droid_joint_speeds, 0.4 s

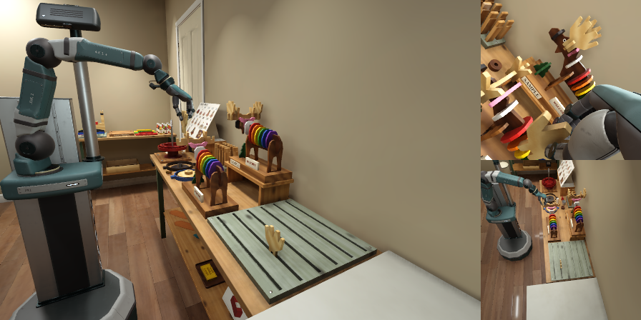R joints -75 8 91 43 -18, 202 537 1164, 19 0 -98, 2 100 0, 5, tips 14 36 124, 23 56 126, 6 56 125. Torso joints 574. Base. Camera 1199 246 1254, -83 49 -26, 50 87 3

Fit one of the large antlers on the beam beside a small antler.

[0.00, 0.00, 0.00, 0.00, 0.00, 1.00, 0.000, 0.000, 0.000, 0.000, 0.000, 0.000, 0.000, 0.000, 0.000, 0.000, -0.217, -0.001, 0.012]
